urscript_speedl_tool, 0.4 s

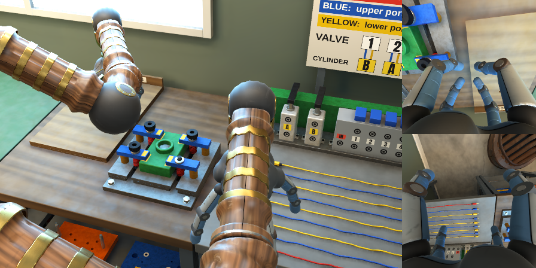R 71 729 658, 0 100 0, -34 0 94, 195, tips 0 -110 179, 109 0 179, 0 109 179, -109 0 179. L -273 827 1220, 0 100 -1, -94 0 -33, 41, tips 0 30 179, 31 0 179, 0 -30 178, -30 0 179. Base. Camera 952, -2 61 79, 100 3 0

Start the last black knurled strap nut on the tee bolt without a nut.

speedl(in_tool([0.000, 0.001, 0.000, 0.00, 0.00, 0.00]), a=5) # right
rq_move(0) # right
set_thumb([0.000, 0.000, 0.000]) # right
set_index([0.000, 0.000, 0.000]) # right
set_middle([0.000, 0.000, 0.000]) # right
set_ring([0.000, 0.000, 0.000]) # right
speedl(in_tool([-0.240, -0.007, 0.043, -0.01, 0.01, -1.37]), a=5) # left
rq_move(202) # left
set_thumb([0.000, 0.000, 0.000]) # left
set_index([0.000, 0.000, 0.000]) # left
set_middle([0.000, 0.000, 0.000]) # left
set_ring([0.000, 0.000, 0.000]) # left
set_base([0.000, 0.000, 0.000])
